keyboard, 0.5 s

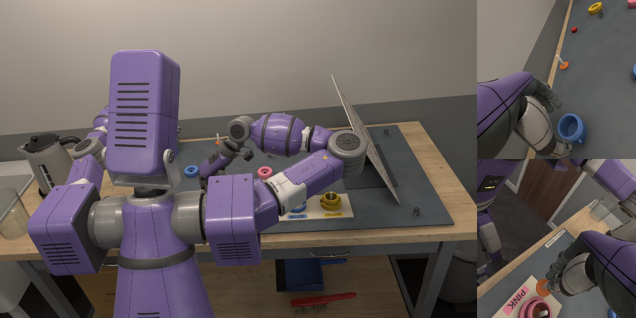R -157 727 821, -1 100 0, -98 -1 -21, 0, tips 15 41 125, 24 54 126, 7 54 126, -10 41 61. L -381 778 1217, 0 100 0, -88 0 -48, 53, tips 15 -13 124, 24 -81 125, 6 -81 125, -10 -41 66. Base. Camera 855, -7 59 80, 99 12 0

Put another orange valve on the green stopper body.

R> d109 w20 e20
